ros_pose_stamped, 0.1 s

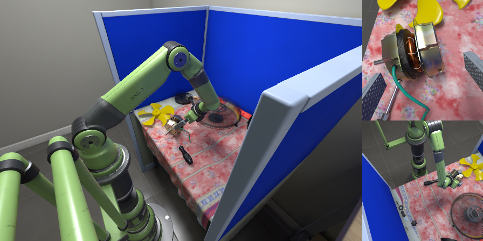R 407 108 108, -19 61 -77, 93 36 5, 104. Camera 47 -410 645, 42 63 -65, 83 -56 0
pose: {position: {x: 0.4069, y: 0.1079, z: 0.1082}, orientation: {x: -0.524, y: -0.780, z: -0.214, w: 0.267}}
gripper: {position: 0.1040}

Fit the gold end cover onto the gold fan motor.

pose: {position: {x: 0.4046, y: 0.1147, z: 0.1140}, orientation: {x: -0.451, y: -0.839, z: -0.194, w: 0.233}}
